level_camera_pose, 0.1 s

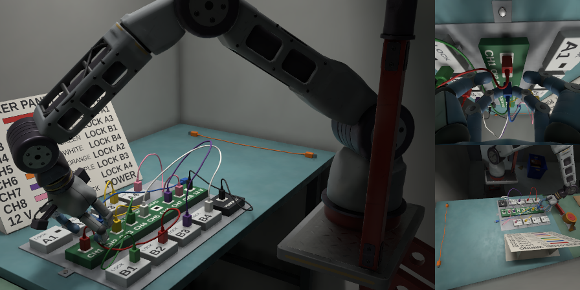R -249 485 911, 26 87 43, -85 0 53, 46, tips 18 -30 130, 18 31 129, -18 13 144, -18 -14 144. Base. Camera 533, 0 31 95, 100 -1 0
R438621478526587543415500553046t500500500i500500500m500500500r500500500 B500500500

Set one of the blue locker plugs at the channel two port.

R438623478526586543415500553046t500501500m500487494r500513494
